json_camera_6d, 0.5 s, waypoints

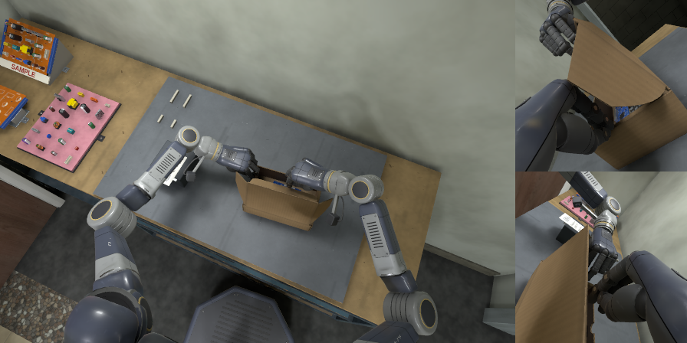R 99 35 965, -30 21 93, -83 -54 -15, 0, tips 15 57 118, 23 46 123, 5 39 118, -10 43 57, -22 42 52. L -20 12 1065, 47 41 78, -84 -7 54, 0, tips 14 -43 123, 23 -49 125, 6 -51 125, -10 -41 63, -22 -40 56. Base. Camera 1949, 0 -38 -93
{"right": {"position": [0.099, 0.035, 0.965], "rotation": [-0.475, 0.813, -0.336, -0.825, -0.544, -0.150], "gripper": 0.000, "thumb": [0.015, 0.057, 0.118], "index": [0.023, 0.046, 0.123], "middle": [0.005, 0.039, 0.118], "ring": [-0.010, 0.043, 0.057], "little": [-0.022, 0.042, 0.052]}, "left": {"position": [-0.020, 0.012, 1.065], "rotation": [-0.278, 0.910, -0.309, -0.836, -0.071, 0.544], "gripper": 0.000, "thumb": [0.014, -0.043, 0.123], "index": [0.023, -0.049, 0.125], "middle": [0.006, -0.051, 0.125], "ring": [-0.010, -0.041, 0.063], "little": [-0.022, -0.040, 0.056]}, "base": [0.000, 0.000, 0.000]}

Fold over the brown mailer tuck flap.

{"right": {"position": [0.145, 0.011, 0.952], "rotation": [-0.438, 0.855, -0.277, -0.837, -0.500, -0.220], "gripper": 0.051, "thumb": [0.015, 0.014, 0.125], "index": [0.028, 0.079, 0.126], "middle": [0.005, 0.082, 0.124], "ring": [-0.010, 0.042, 0.062], "little": [-0.021, 0.040, 0.058]}, "left": {"position": [-0.050, -0.010, 1.047], "rotation": [-0.281, 0.929, -0.240, -0.808, -0.095, 0.581], "gripper": 0.054, "thumb": [0.015, -0.010, 0.125], "index": [0.024, -0.078, 0.127], "middle": [0.007, -0.081, 0.125], "ring": [-0.010, -0.041, 0.066], "little": [-0.022, -0.039, 0.059]}, "base": [0.000, 0.000, 0.000]}
